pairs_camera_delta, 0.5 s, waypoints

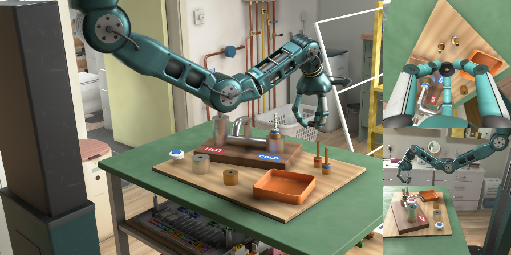R 357 -15 1418, 6 94 32, -63 28 -72, 27, tips 0 -22 152, 19 11 152, -19 11 152. Base. Camera 631, -6 -94 -32

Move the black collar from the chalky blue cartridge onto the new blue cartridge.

position x=+36 y=+51 z=-20 rotation rx=+0.6 ry=+7.9 rz=+2.5 grip=-15 thumb thumb_x=+0 thumb_y=+8 thumb_z=-3 index index_x=-11 index_y=-6 index_z=-5 middle middle_x=+11 middle_y=-6 middle_z=-5 | base forward=+0 left=+0 turn_left=+0.0
